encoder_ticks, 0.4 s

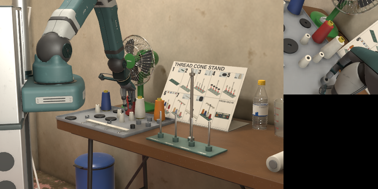R joints -52 39 122 -18 0, 358 410 833, 0 0 -100, 61 79 0, 10, tips 15 30 125, 16 65 125, 6 44 74. Torso joints 643. Base. Camera 114 -1384 1233, 17 97 -19, 99 -17 0
1453,2496,3434,1842,2047,10,15,30,125,16,65,125,6,44,74,643,0,0,2048

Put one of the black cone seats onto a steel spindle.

1346,2563,3308,1898,2050,9,15,29,124,15,66,125,6,44,74,643,0,0,2048
